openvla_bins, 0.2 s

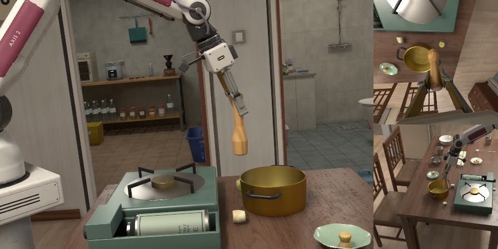R 142 -46 1118, 44 87 23, -17 -17 97, 26. Camera 1174, -9 -98 -19

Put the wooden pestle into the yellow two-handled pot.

151 136 105 129 139 129 1
